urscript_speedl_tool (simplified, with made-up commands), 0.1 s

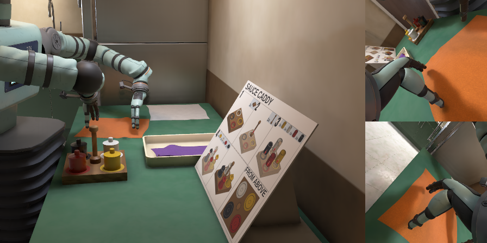R -339 444 1431, 0 100 0, 6 0 100, 81, tips 13 -11 103, 18 89 104, 3 89 105. L -172 449 1447, 0 100 -1, -3 1 100, 81, tips 13 10 103, 18 -87 105, 3 -90 105. Base. Camera 483, 0 29 96, 100 -1 0

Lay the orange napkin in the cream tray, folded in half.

right: speedl(in_tool([0.004, 0.021, 0.014, 0.00, 0.00, 0.00]), a=5)
right: rq_move(0)
right: set_thumb([0.000, 0.000, 0.000])
right: set_index([0.000, 0.000, 0.000])
right: set_middle([0.000, 0.000, 0.000])
left: speedl(in_tool([0.008, -0.009, -0.003, -0.01, 0.01, 0.04]), a=5)
left: rq_move(0)
left: set_thumb([0.000, 0.000, 0.000])
left: set_index([0.000, 0.000, 0.000])
left: set_middle([0.000, 0.000, 0.000])
set_base([0.000, 0.000, 0.00])
